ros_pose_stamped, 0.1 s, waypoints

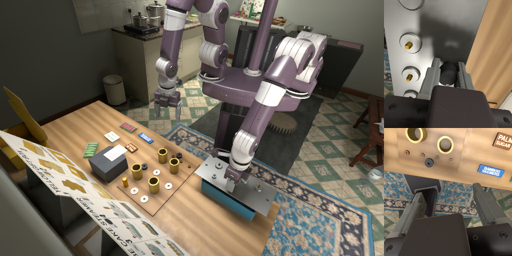R 287 -323 232, 0 0 -100, 0 -100 0, 80. L 465 -4 121, 0 0 -100, 94 -35 0, 27. Base. Camera 928 -77 746, -75 -16 -64, -26 96 6
right_pose: {position: {x: 0.2867, y: -0.3234, z: 0.2318}, orientation: {x: 1.000, y: -0.002, z: 0.002, w: 0.001}}
right_gripper: {position: 0.0800}
left_pose: {position: {x: 0.4655, y: -0.0044, z: 0.1210}, orientation: {x: 0.820, y: 0.572, z: 0.002, w: 0.000}}
left_gripper: {position: 0.0271}
base: {forward: 0.0000, left: 0.0000, turn_left: 0.000}

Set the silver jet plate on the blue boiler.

right_pose: {position: {x: 0.2866, y: -0.3230, z: 0.2319}, orientation: {x: 1.000, y: -0.002, z: 0.004, w: 0.001}}
left_pose: {position: {x: 0.4650, y: -0.0049, z: 0.1231}, orientation: {x: 0.824, y: 0.567, z: 0.001, w: 0.000}}
left_gripper: {position: 0.0165}
